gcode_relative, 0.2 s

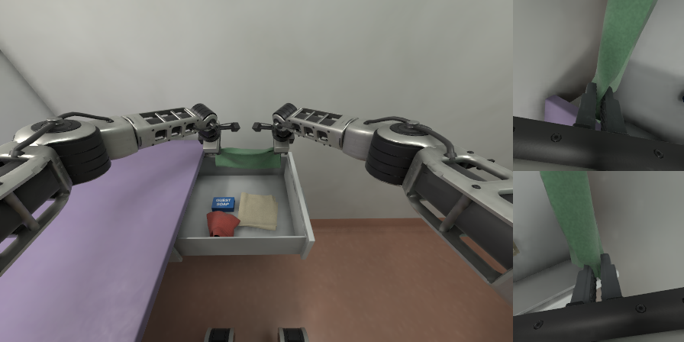R 684 -83 841, 47 1 -88, 88 1 47, 8. L 682 151 841, 47 0 -88, -88 -1 -47, 8. Base. Head 0 43. Camera 123 0 1249, 73 0 -68, 0 -100 0

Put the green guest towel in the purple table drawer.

T1 G91 G1 X7.2 Y-0.4 Z-38.3 A-0.1 B-1.4 C-0.1 S6.6
T2 G91 G1 X7.1 Y0.3 Z-38.5 A0.0 B-0.8 C0.0 S5.9
